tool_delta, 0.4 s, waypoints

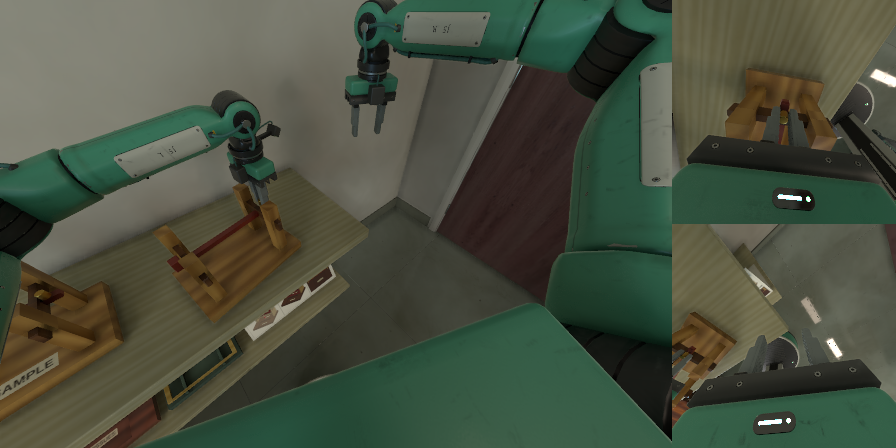R 80 273 579, 0 100 0, 97 0 26, 52. L -191 387 436, -1 100 -1, 78 0 -63, 13. Base. Camera 545, 0 74 67, 100 0 0

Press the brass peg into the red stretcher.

R500500500500500500500 L500500505500500500488 B500500500
